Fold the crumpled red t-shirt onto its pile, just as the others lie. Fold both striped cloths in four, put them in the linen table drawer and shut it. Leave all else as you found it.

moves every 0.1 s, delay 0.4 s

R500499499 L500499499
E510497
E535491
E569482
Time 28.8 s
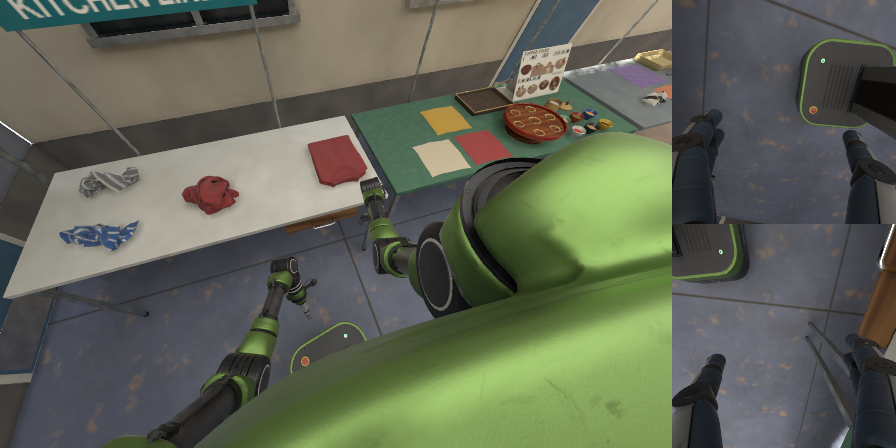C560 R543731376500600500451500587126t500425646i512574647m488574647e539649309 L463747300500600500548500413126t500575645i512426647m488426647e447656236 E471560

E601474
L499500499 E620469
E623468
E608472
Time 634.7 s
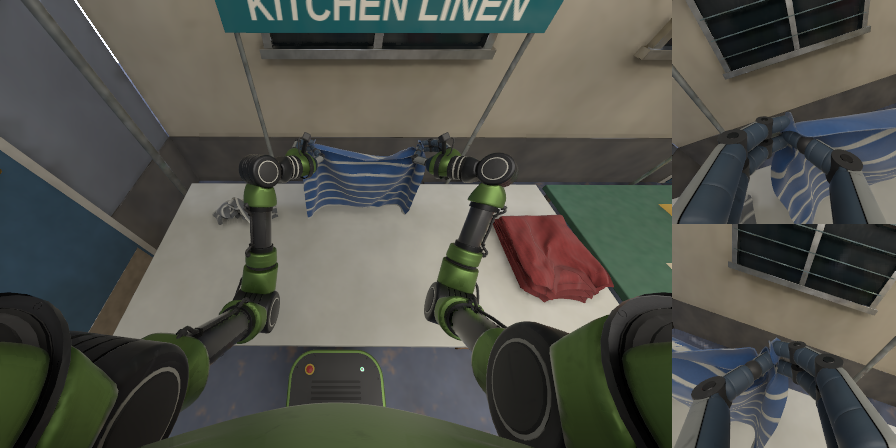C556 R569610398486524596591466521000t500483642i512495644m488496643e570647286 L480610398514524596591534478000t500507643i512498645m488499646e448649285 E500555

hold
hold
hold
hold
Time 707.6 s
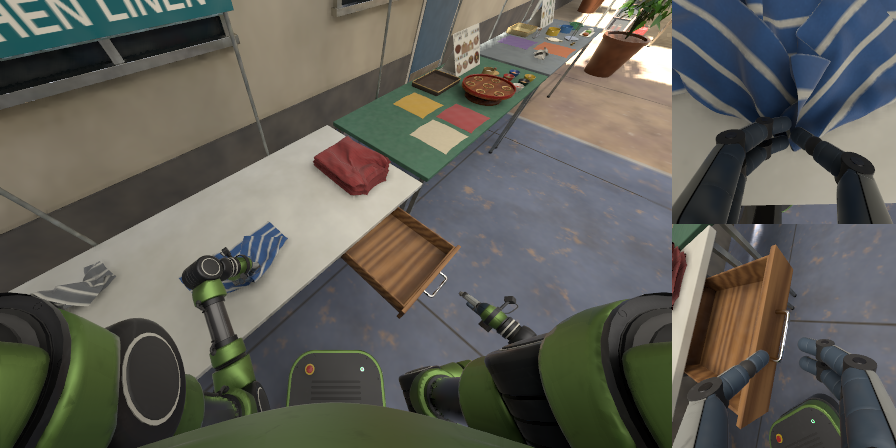C555 R616702308492573568576548456032t500475645i512523647m488524646e550660242 L417698328487598516579500562008t500518643i512493644m488493644e449659233 E500555

hold
hold
R497498501500499499500t500496500i500505500m500504500 L499498500
R495496503500497498500 L499497500501500501500
R489492506499495496500 L498494501
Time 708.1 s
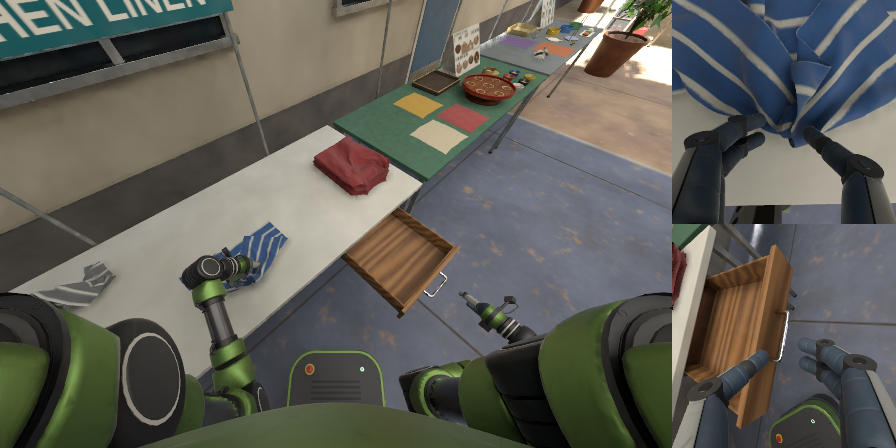C555 R616702308492573568576548456032t500475645i512523647m488524646e550660242 L417698328487598516579500562040t500529646i512472646m488472646e449659233 E500555

R485489508499492494500 L497491501502500502500
R479485511498489492500m500501500 L496488501502500502500
R475483513498487491500 L495486502503500502500
R473482515498486490500 L495485502503500502500
R473481515498486490500 L495485503503500502500
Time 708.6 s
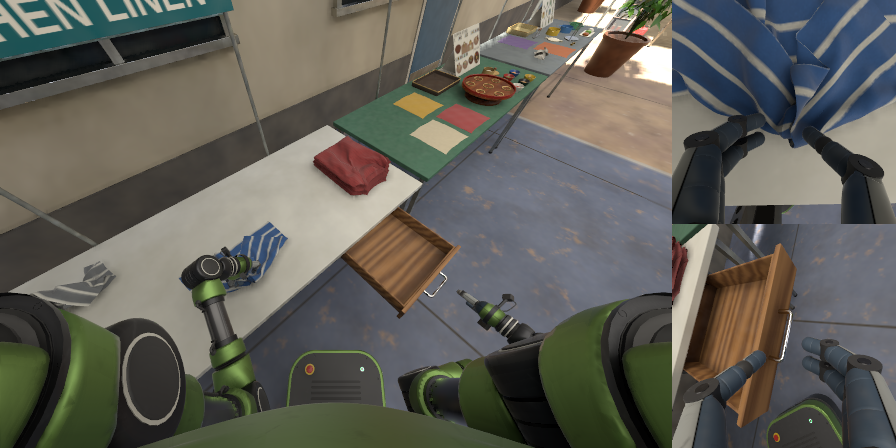C555 R614701309492574567579546459039t500471645i512528647m488527647e550660242 L417697329487598517579500562040t500529646i512472646m488472646e449659233 E500555

R473481515498486490500 L495485503503500502500
R472481516498486490500 L495484503503500502500
R470481517498485490500 L493485502503500502500
R468482520498485490500 L489486501503500502500
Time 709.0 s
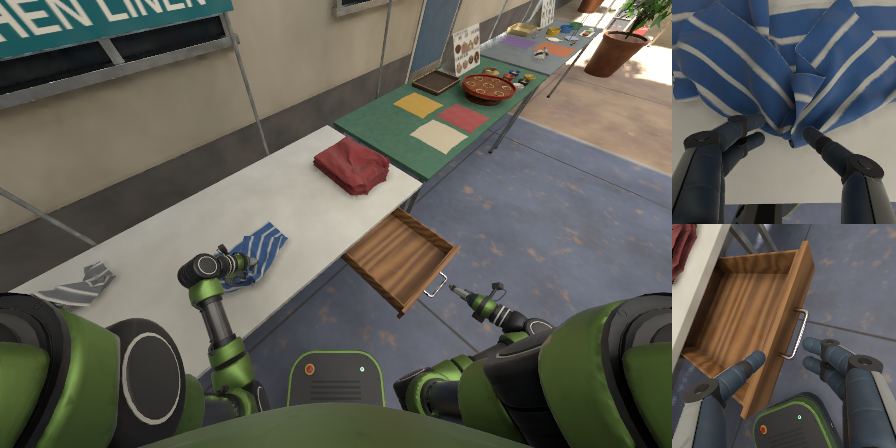C555 R606696314491576564588537469040t500471645i512528647m488528647e547659241 L416693330484597520579500562040t500529646i512472646m488472646e449659233 E500555

R464485524497484490500 L481488498502501503500
R460487528497484490500 L472490496501502503500
R455490533496483490500 L463492494501503503500
R451492537496483490500 L456494492500504503500
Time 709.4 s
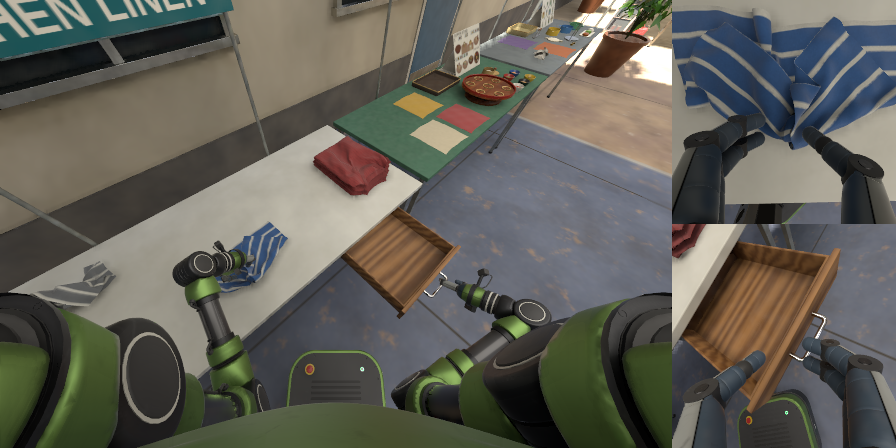C555 R597690319490579560595525482040t500471645i512528647m488528647e546659239 L414688331482596523579500562040t500529646i512472646m488472646e449659234 E500555

R448493540496482489500 L452496490500504503500
R446494541496482489500 L450496489500504503500
R446494541497482490500 L450496489500504503500
R446494541496482490500 L450496489500504503500
